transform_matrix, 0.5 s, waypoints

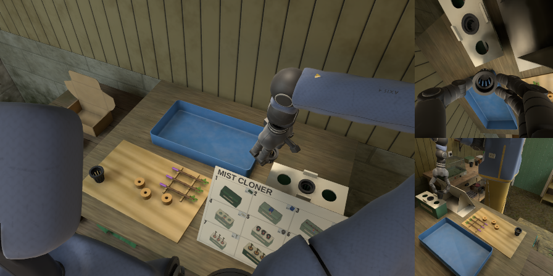R 657 -311 277, 30 -1 -95, -68 70 -22, 47, tips 0 -35 176, 15 34 178, -15 35 178. Base. Camera -39 -230 1068, 67 13 -74, 18 -98 -1
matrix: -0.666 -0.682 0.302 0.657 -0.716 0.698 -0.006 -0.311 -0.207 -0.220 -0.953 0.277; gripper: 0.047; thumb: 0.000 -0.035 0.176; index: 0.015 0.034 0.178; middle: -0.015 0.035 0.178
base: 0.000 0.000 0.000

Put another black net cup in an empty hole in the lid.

matrix: -0.710 -0.702 0.056 0.654 -0.701 0.712 0.046 -0.381 -0.072 -0.007 -0.997 0.230; gripper: 0.032; thumb: 0.000 -0.025 0.174; index: 0.015 0.027 0.176; middle: -0.015 0.026 0.176
